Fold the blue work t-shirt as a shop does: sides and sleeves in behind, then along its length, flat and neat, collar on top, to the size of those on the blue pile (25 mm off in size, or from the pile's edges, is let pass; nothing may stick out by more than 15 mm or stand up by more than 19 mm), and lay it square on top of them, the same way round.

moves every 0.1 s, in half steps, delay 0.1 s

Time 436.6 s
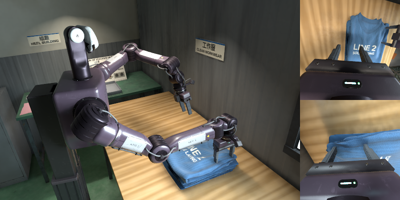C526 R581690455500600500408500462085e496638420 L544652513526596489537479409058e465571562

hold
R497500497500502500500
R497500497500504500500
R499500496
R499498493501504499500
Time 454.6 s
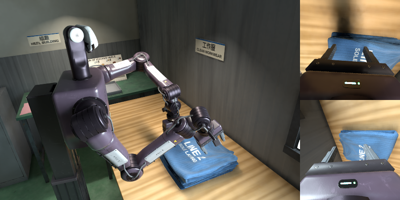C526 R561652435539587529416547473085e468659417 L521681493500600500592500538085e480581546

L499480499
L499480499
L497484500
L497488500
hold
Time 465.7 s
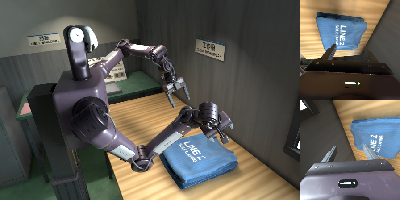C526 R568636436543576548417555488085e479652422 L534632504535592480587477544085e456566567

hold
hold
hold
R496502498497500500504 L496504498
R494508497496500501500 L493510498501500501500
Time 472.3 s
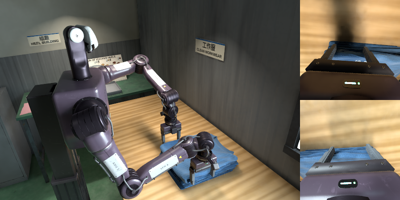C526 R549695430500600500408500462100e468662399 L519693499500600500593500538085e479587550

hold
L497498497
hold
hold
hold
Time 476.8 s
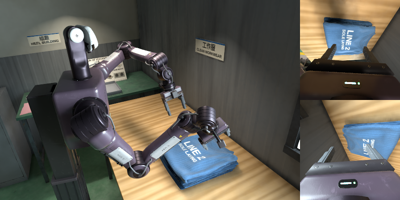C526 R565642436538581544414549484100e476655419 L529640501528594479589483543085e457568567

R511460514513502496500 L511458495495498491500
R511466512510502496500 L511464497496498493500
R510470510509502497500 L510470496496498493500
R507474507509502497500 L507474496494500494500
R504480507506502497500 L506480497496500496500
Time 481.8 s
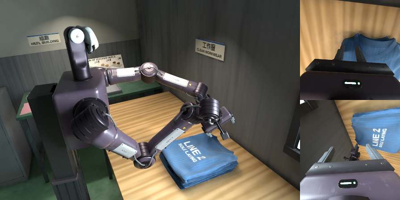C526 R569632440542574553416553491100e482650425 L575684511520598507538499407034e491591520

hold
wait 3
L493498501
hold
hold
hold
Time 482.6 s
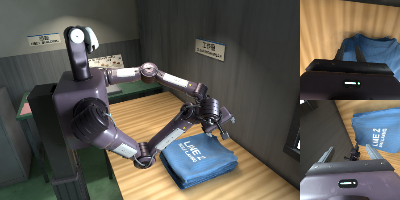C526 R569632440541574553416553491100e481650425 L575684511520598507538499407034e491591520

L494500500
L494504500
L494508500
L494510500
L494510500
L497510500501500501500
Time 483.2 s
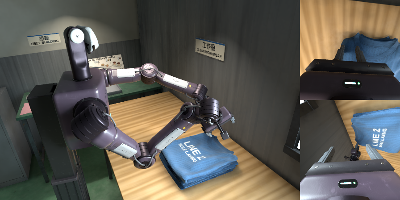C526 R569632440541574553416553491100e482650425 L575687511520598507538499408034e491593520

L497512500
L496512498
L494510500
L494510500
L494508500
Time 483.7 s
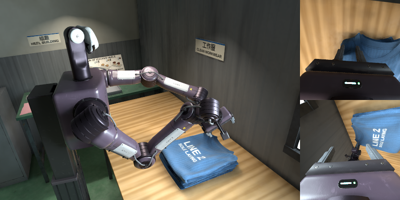C526 R569632440541574553416553491100e481650425 L575690511519598508538500408034e491596517

L494504500
L494502500
hold
hold
L493498501500500500497
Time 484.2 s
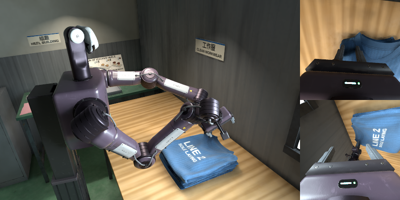C526 R569632440541574553416553491100e481650425 L575692511519598508538500407034e491597516

hold
hold
L494498500500500500508
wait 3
L494498500
L494498500500500500495
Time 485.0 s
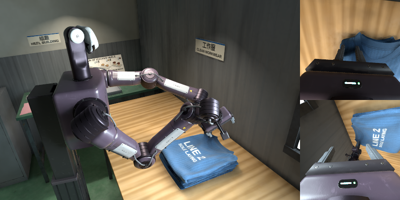C526 R569632440541574553416553491100e482650425 L575692511519598508538500407032e491597516

L496498498
hold
L494498497501500499490
hold
L496496498
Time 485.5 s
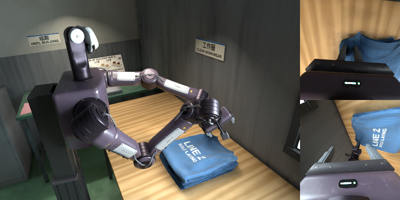C526 R569632440541574553416553491100e482650425 L575692510519598509538501407022e491598515

L496496498
L494498497
L493498498499500499496
L493498498
L494498500500500500500
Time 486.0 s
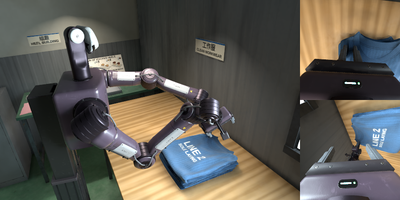C526 R569632440541574553416553491100e482650425 L576691510520598508538500407018e491597515

hold
hold
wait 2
L494498500
hold
L494498500
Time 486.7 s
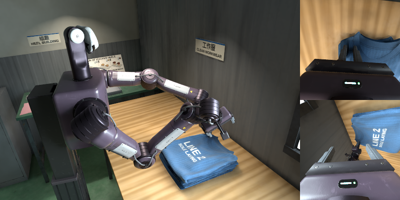C526 R569632440541574553416553491100e482650425 L576692509519598508538500407018e491598514

hold
hold
L494498500500500500497
L494498500500500500496
hold
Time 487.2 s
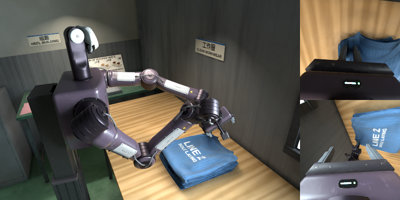C526 R569632440541574553416553491100e482650425 L576692509519598508538501407018e491598513

L494498500
hold
L493498498497500500500
hold
L493498501500500500500
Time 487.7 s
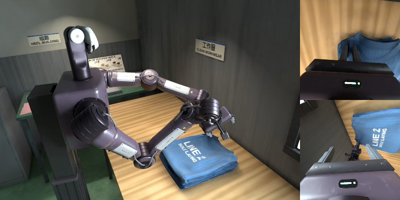C526 R569632440541574553416553491100e482650425 L576692509519598507538500407015e491598513

hold
L494498500
hold
hold
L493496501
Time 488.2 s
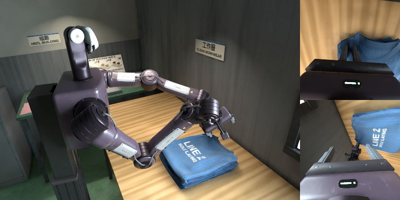C526 R569632440541574553416553491100e482650425 L576692509519598508538500407015e491599513

L493494501
L493492501
L493490501
L494488500
L494486500500500500504
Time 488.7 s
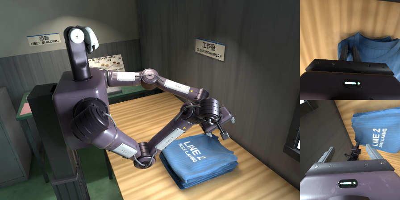C526 R569632440541574553416553491100e482650425 L576690509519598508538500407014e491597513

L493486498
L492486500500500500505
L492486500
L494486500500500500509
L493486498
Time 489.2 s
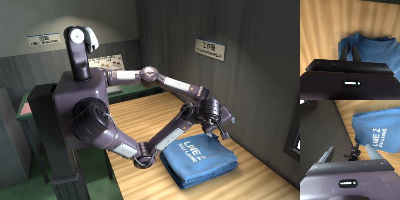C526 R569632440541574553416553491100e481650425 L576686508519598508538500407014e491595514

L492484497500500500514
L493484498
L492482500499500499505
L492480500
L490480501500500500505
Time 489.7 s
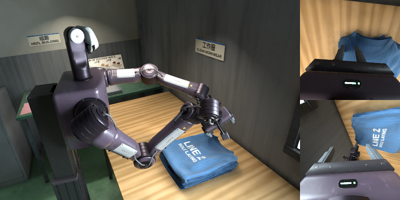C526 R569632440541574553416553491100e482650425 L576682508519598507537499407033e491591517

L490480498
L492482500
L493486501
L494490500
L494494500
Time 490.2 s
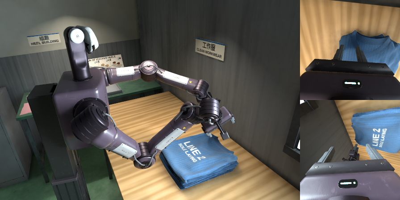C526 R569632440541574553416553491100e482650425 L575678508519598507537500407038e491588519

L494498500500500500505
hold
hold
L494498500
L494498500500500500497
hold
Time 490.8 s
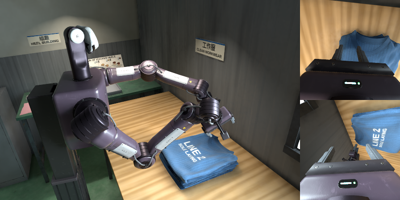C526 R569632440541574553416553491100e482650425 L575678507519598507537500407043e491588519

hold
L491492503
L489482503500500497508
L484472504499498496500
L480466505497498494520
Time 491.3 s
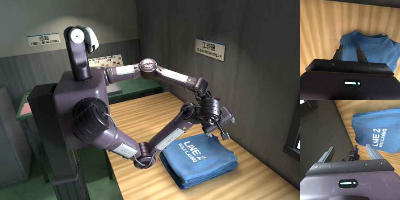C526 R569632440541574553416553491100e481650425 L573675508521598507538499407040e490584524

L476458507497500491500
L472452508497500491523
L467450509497500491500
L466452508497500491509
L464454509496500493500
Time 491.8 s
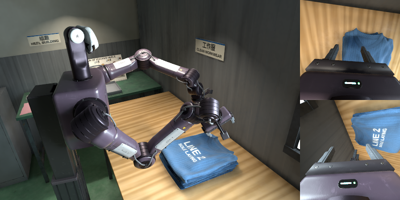C526 R568632440541574553416553491100e482650425 L566662510529596505538493408079e482574540

L463458508495498491505
L460462508495498491500
L459464509495500491504
L457464510495500491500
L456464509493498493505e462484539
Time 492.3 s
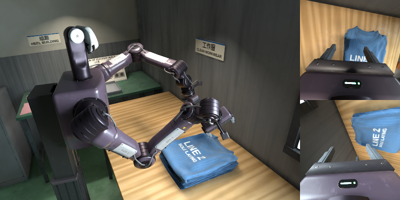C526 R568632440541574553416553491100e482650425 L555652513537593500538485409088e471569555

L456468509494498494500
L453470509494500494504
L450470509495500491500
L449470510495498491504
L447472512493498493500
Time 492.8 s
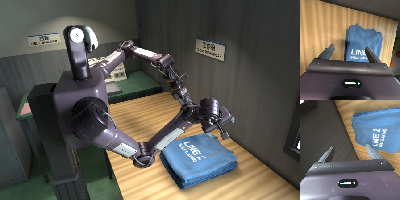C526 R568632440541574553416553491100e481650425 L542643516544590496537477410101e457567567

L446474510494500494504
L446476510496500493500
L447480509496498493503
L453484506494498494500
L460488505496500496500
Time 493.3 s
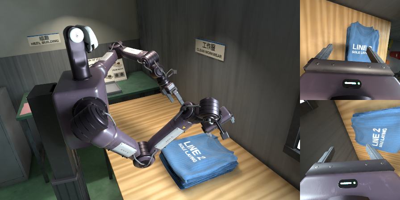C526 R568632440541574553416553491100e481650425 L528637519550586491537470412108e441570576

L472492505497500497500
L479494504499500499500
hold
hold
hold
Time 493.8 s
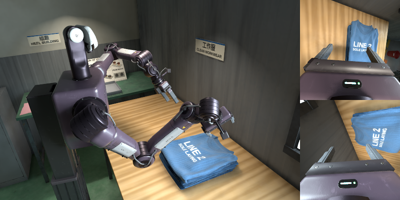C526 R568632440541574553416553491100e481650425 L524636520552585490536468412108e436572578

hold
hold
L499498496
hold
hold
hold
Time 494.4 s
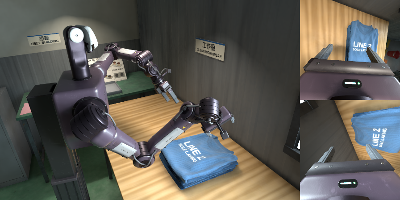C526 R568632440542574553416553491100e481650425 L524636520551585490536468412108e436572578

hold
hold
hold
hold
hold
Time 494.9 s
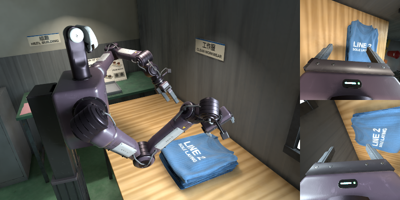C526 R568632440542574553416553491100e481650425 L524636520551585490536468412108e436572578

hold
hold
hold
hold
hold
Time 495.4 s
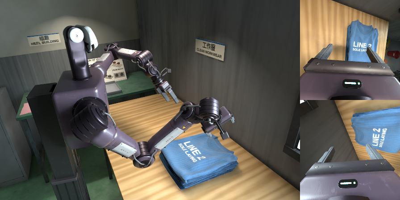C526 R568632440542574553416553491100e481650425 L524636520551585490536468412108e436572578

done
